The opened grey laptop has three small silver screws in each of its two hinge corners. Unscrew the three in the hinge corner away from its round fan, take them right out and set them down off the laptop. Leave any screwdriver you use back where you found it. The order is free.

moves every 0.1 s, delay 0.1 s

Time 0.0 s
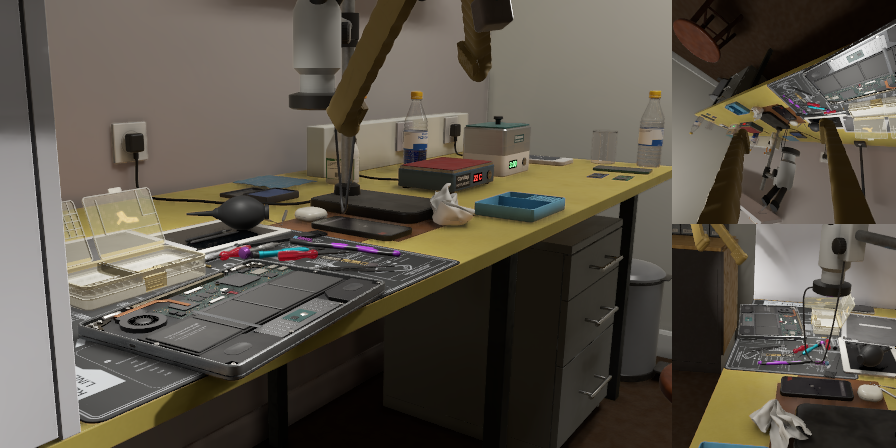C512 R514505447496559581411535470140

hold
R499501502501502502500
R497503504502504506500
R493507508503507513500
R490511512505511520500
R488513515506513524500
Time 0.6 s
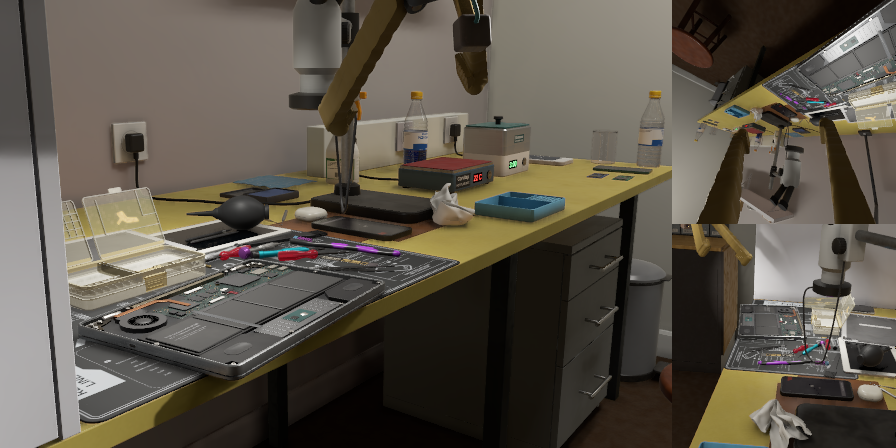C512 R512508450494554584404519481140

R487513515506512526500
R487513515505511527500
R488513515504510528500
R488513515503509529500
R487513515502508530500
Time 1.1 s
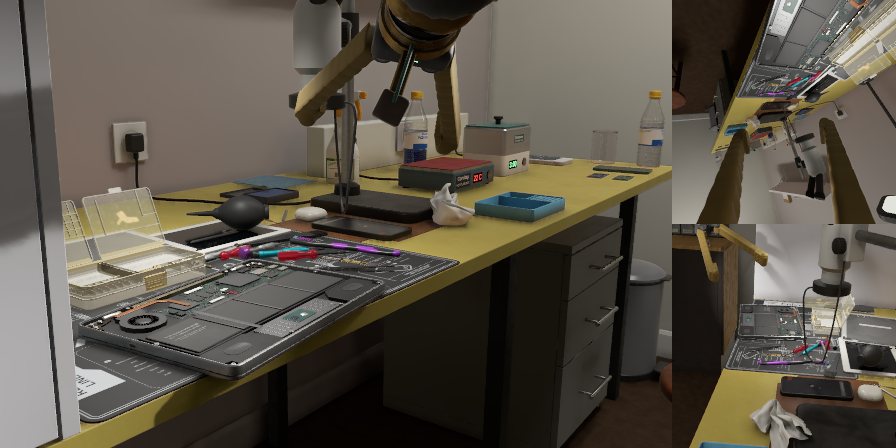C512 R505515458488543590405469502140

R487513515501508531500
R487513515500507532500
R487513515498506533500
R487513514497505533500
R490511512497504528500
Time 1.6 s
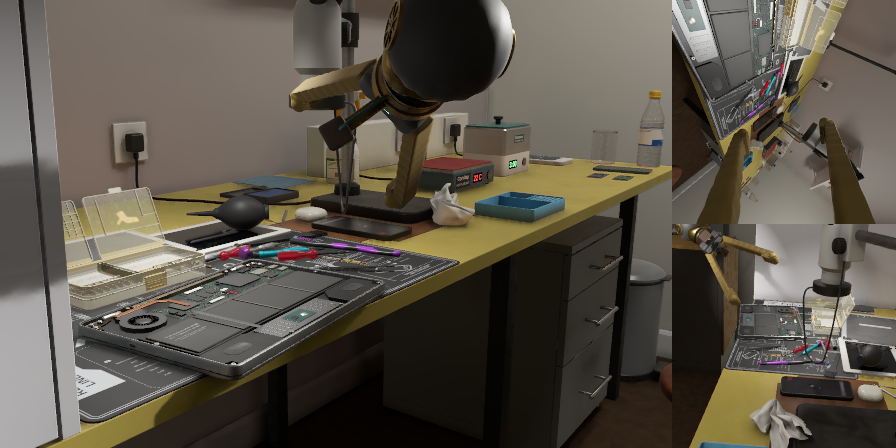C512 R498522467477534591440421514140

R492509509497503521500
R495505506498502513500
R498502503499500506500
hold
R500500500500500500500
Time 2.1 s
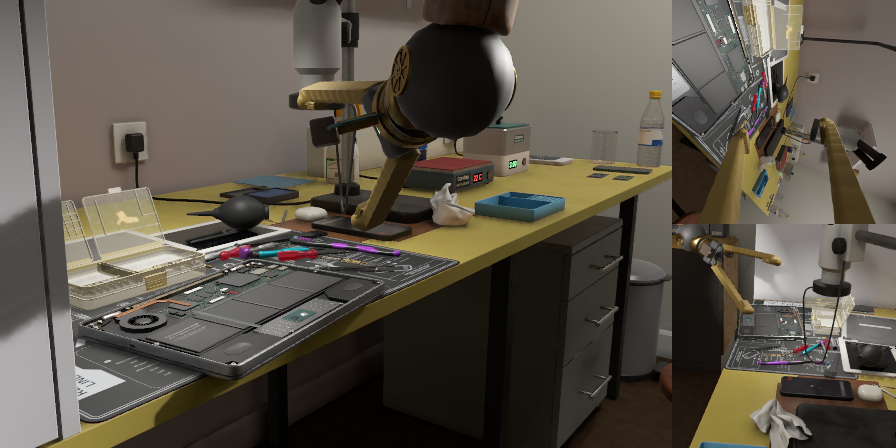C512 R495525469472531591459411518140

hold
hold
R500500500500500501460
R500502502500501503460
R499505505499503505460
R497511510498506510500
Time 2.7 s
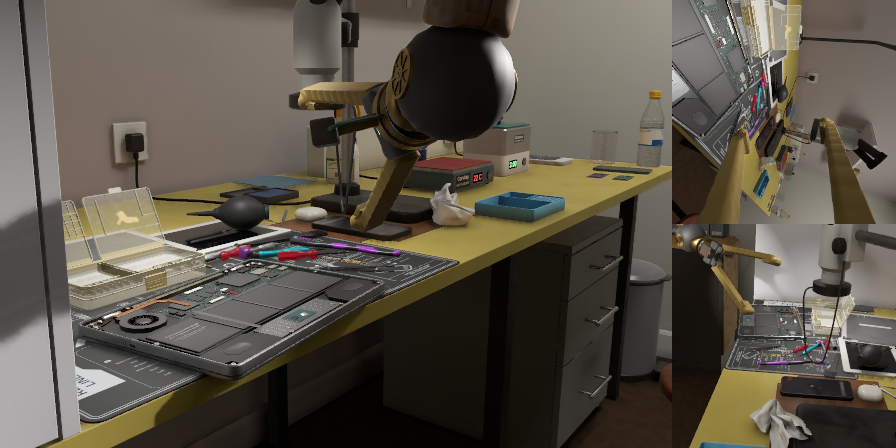C512 R495526470472530591462409518139

R496515514498509515460
R496517516498510518460
R496517516499509517460
R498514512499506513460
R498508508499504509460
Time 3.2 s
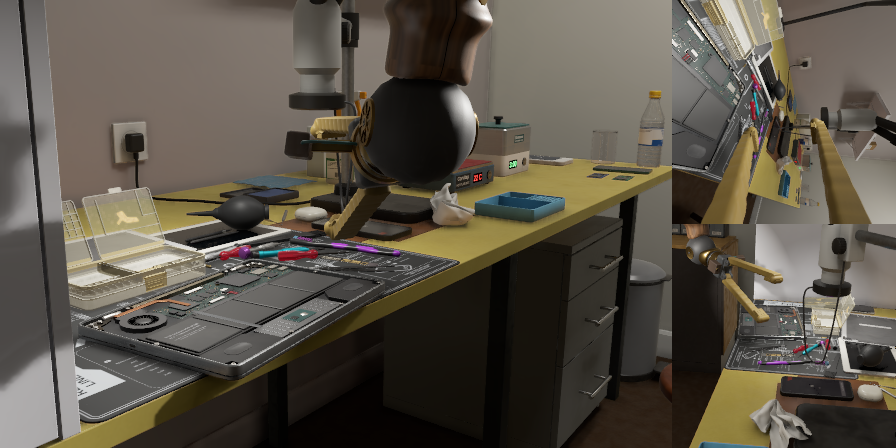C512 R493534478479527594491404525097

R499503504500502505460
R500501501500501501460
R500500500500500500460
R500500500500500500460
R500500500500500500463
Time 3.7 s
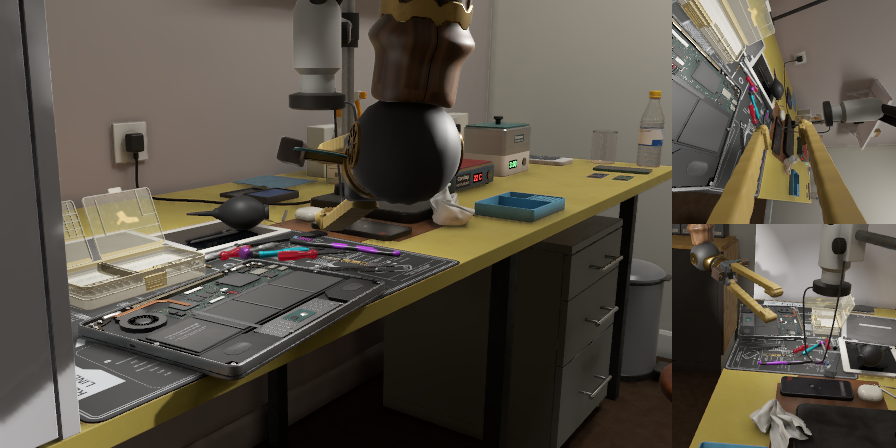C512 R493536479480526594498403526052

R500500500
hold
hold
hold
R500501502500503503500
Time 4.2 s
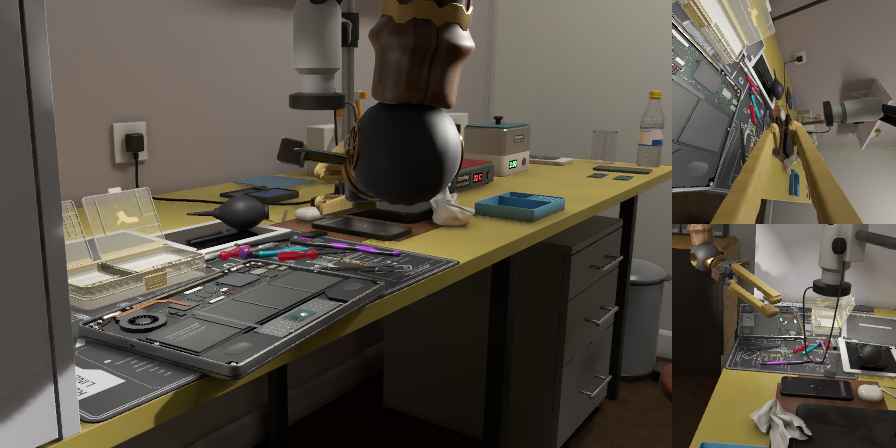C512 R493536479480526594498403526020

R500503504500507506500
R500506506499514512500
R500507509499520517500
R500509510500524520500
R500509510501525521500
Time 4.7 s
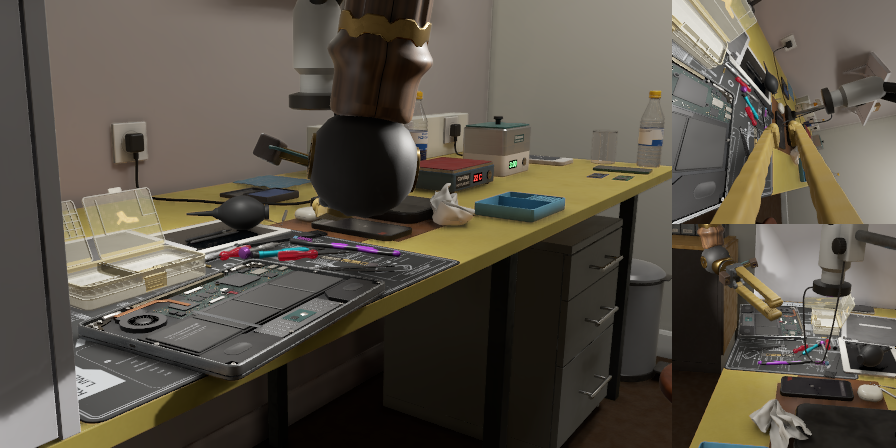C512 R493539483497524597524406524020

R499509510501525522500
R500508510502526523500
R500509510503526524500
R500509509503527524500
R500508510503528525500
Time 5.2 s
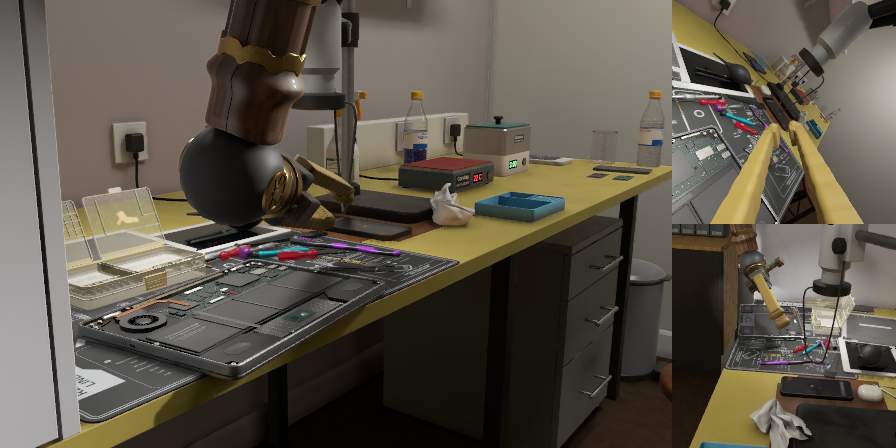C512 R492544488533528590568427498020

R500507510504528525500
R500508509504529525500
R500509509504530525500
R499508509504531524500
R499508509504532524500
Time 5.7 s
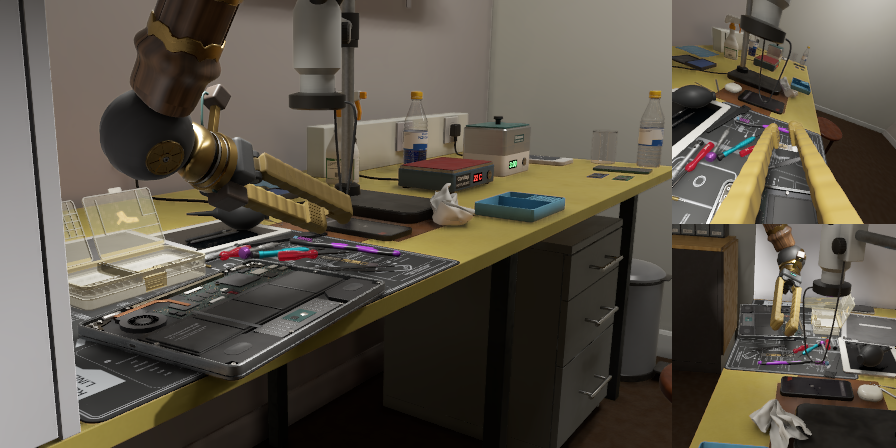C512 R492548493561545566579465450020

R499507509503532523500
R499507509503532522500
R498507508503533521500
R498506508502533520500
R499503506501525515500
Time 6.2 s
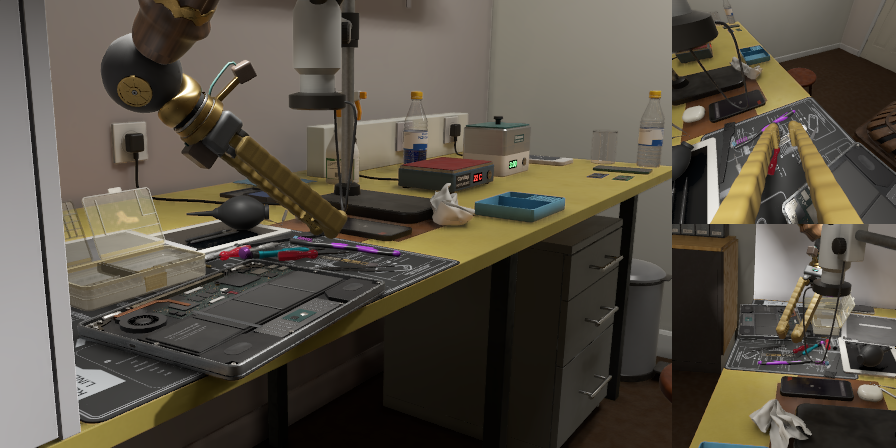C512 R491553498567569528542497409020

R500501504500516509500
R500501502499508504500
R500501501499503501500
R500500499500500500500
hold
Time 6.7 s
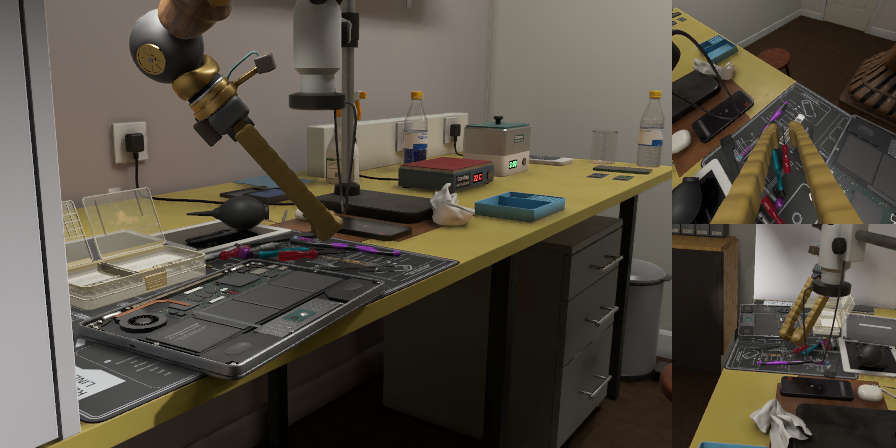C512 R491553499563576515523500403020

hold
hold
hold
R501508502
R501517503500500500500
R501517501
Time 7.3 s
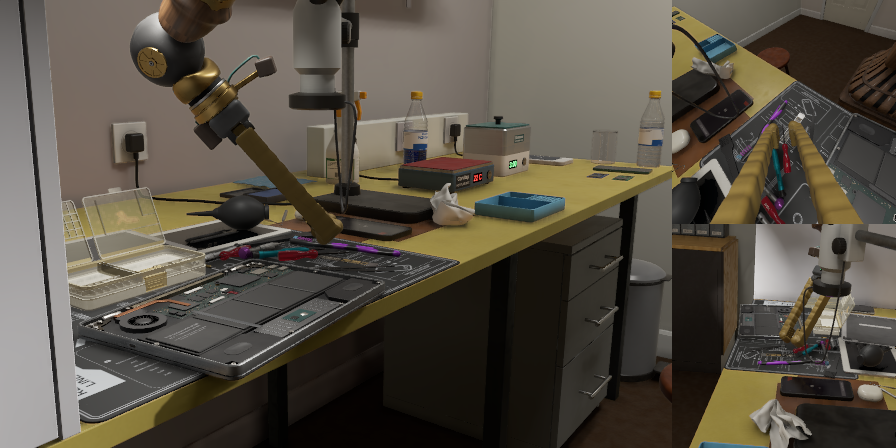C512 R491557499563576515522500403020

R500511500
R498507500
R497505500
R495502499
R494500499
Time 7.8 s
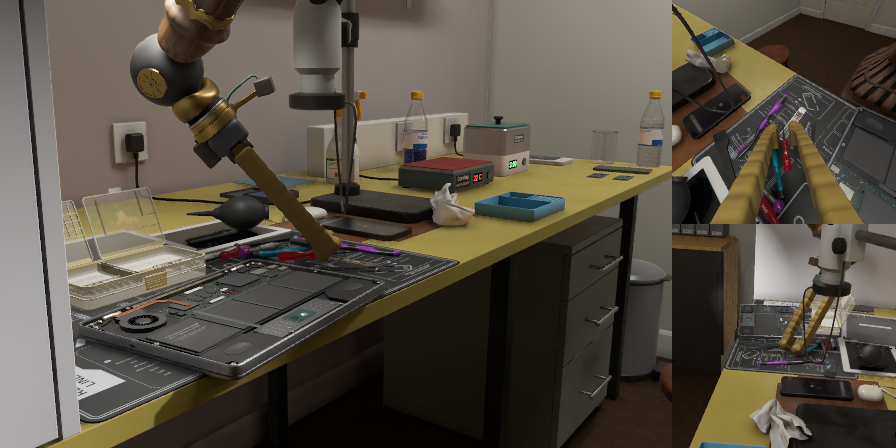C512 R490561499563576515522500403020

R494500499
R495501499
R497501499
R499501500
R500501500
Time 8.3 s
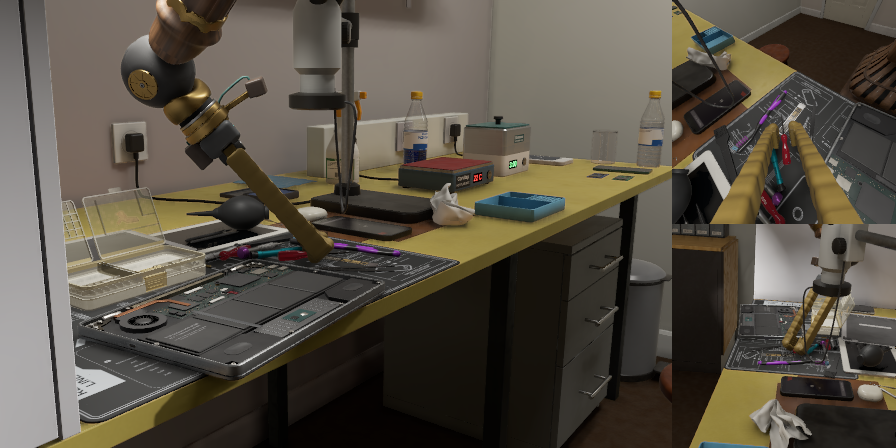C512 R488561499563576515523500403020

R500501500
hold
hold
R500501500499500500480
hold
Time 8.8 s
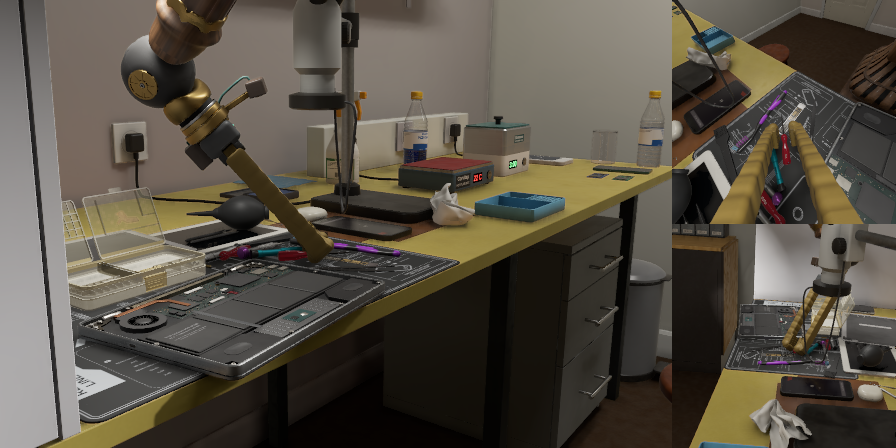C512 R488561499563576514522500403020

R500500500
hold
hold
hold
hold
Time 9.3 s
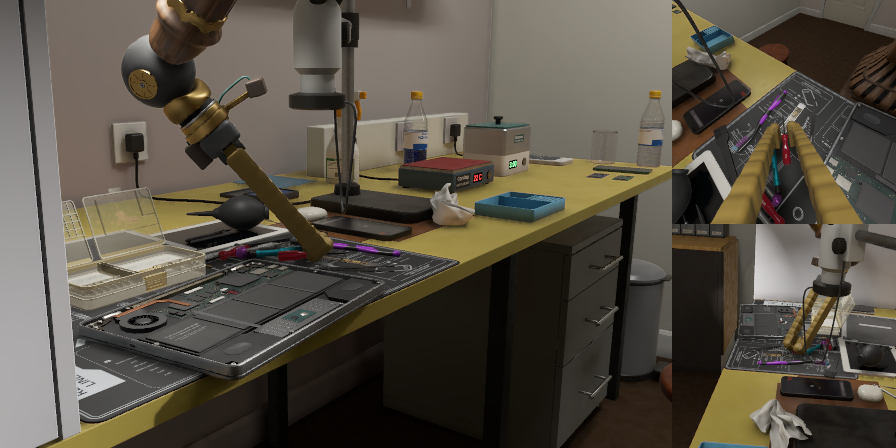C512 R488561499563576514522500403012

hold
hold
hold
hold
hold
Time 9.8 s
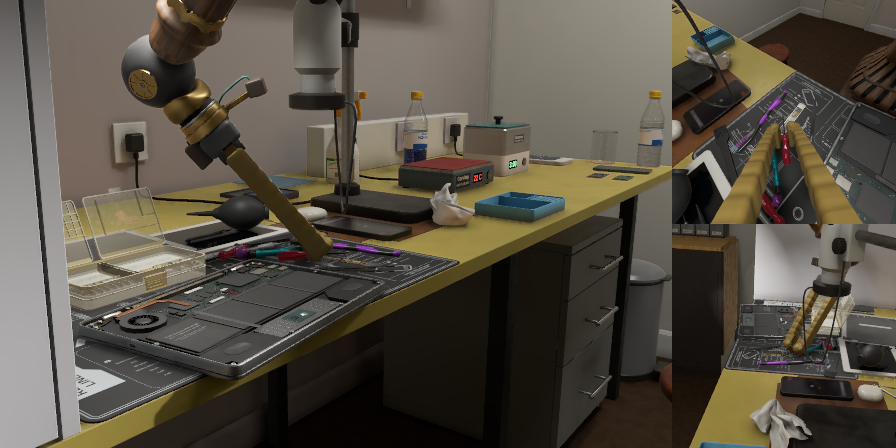C512 R488561499563576514522500403011

hold
R500497500500497500500
R501493501500492500500
R505487503500485501500
R511483504499478502500
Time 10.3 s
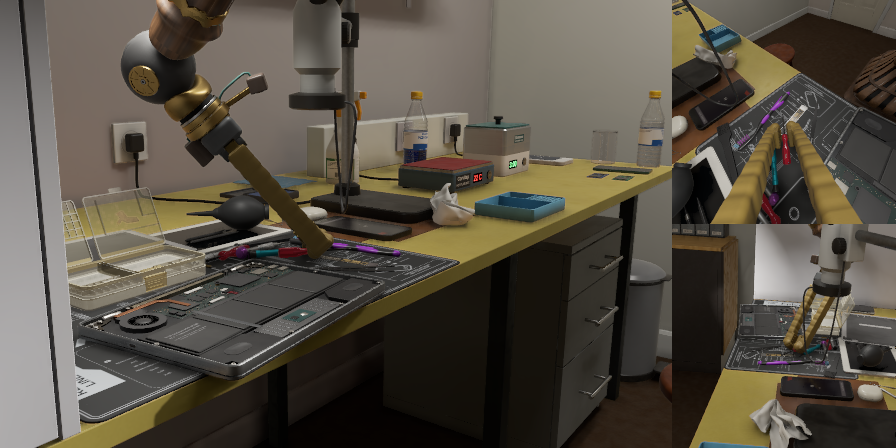C512 R489559500561576522534499406011

R518483507499472503500
R525487509498468504500
R529492510497466504500
R530495510495466504500
R530497509494466504500
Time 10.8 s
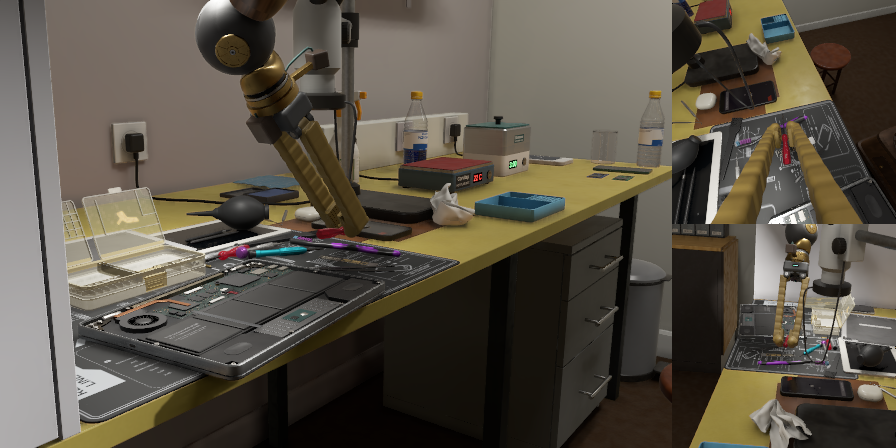C512 R502553504535581547581499441011

R529498509493467504500
R528499509493467503500
R527499508494466502500
R525499507495466501500
R524500507496467500500
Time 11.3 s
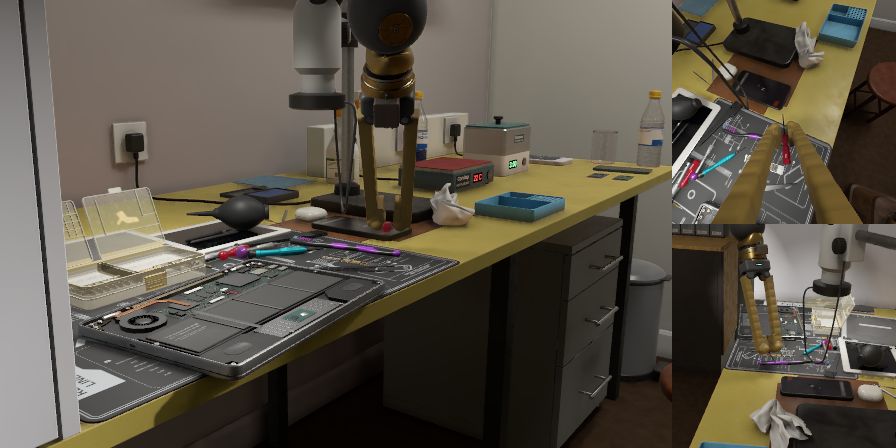C512 R516553508502587549600500495011

R521501506498472500500
R517500505500477501500
R515501503501480500500
R512501502500484500500
R508501500500490501500
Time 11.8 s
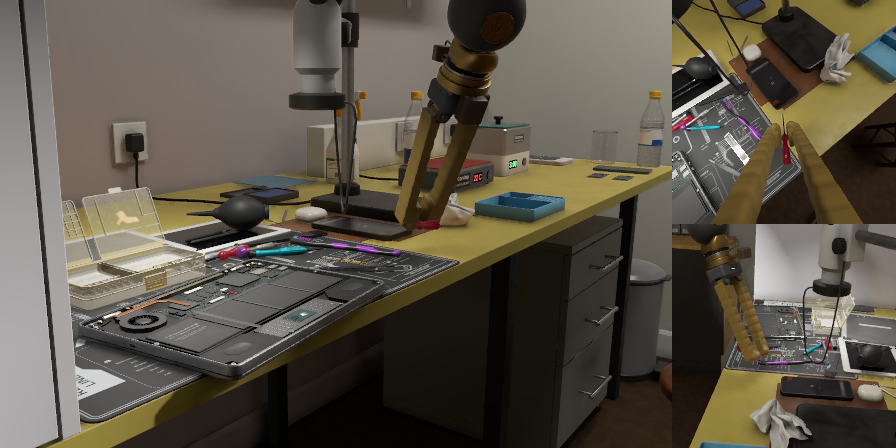C512 R526553511479588543590501543011

R506500502501494501500
R506499503501495500500
R505500502502495501500
R505500502502495501500
R505501501502495501500
